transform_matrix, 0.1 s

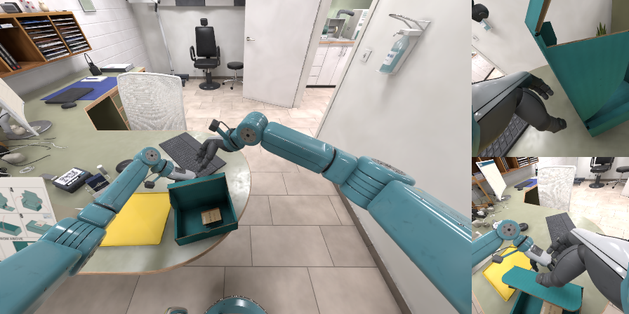R 503 124 1002, -38 63 -68, 92 28 -26, 50, tips 15 15 125, 21 79 125, 4 79 126. L 510 192 808, -21 -7 -98, -34 94 0, 59, tips 15 -10 125, 21 -84 126, 4 -84 125. Base. Camera 147 1 1375, 72 1 -70, 1 -100 0
right matrix: -0.032 0.924 -0.382 0.503 0.727 0.284 0.625 0.124 0.686 -0.257 -0.681 1.002; gripper: 0.050; thumb: 0.015 0.015 0.125; index: 0.021 0.079 0.125; middle: 0.004 0.079 0.126
left matrix: -0.916 -0.344 -0.206 0.510 -0.336 0.939 -0.074 0.192 0.219 0.001 -0.976 0.808; gripper: 0.059; thumb: 0.015 -0.010 0.125; index: 0.021 -0.084 0.126; middle: 0.004 -0.084 0.125
base: 0.000 0.000 0.000

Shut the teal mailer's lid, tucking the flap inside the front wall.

right matrix: -0.002 0.916 -0.401 0.486 0.737 0.272 0.619 0.127 0.676 -0.294 -0.676 0.977; thumb: 0.015 0.014 0.125
left matrix: -0.918 -0.339 -0.206 0.497 -0.331 0.941 -0.073 0.184 0.219 0.001 -0.976 0.807; gripper: 0.060
